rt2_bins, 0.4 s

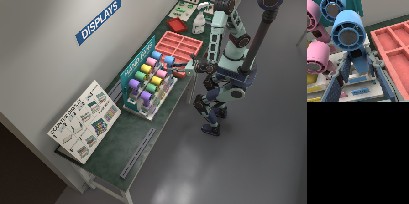R 361 358 154, 91 -2 -41, -2 -100 0, 34. Base. Camera -24 1387 1266, 27 -52 -81, -89 -45 0

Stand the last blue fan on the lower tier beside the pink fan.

0 132 143 123 129 117 127 211 128 128 128
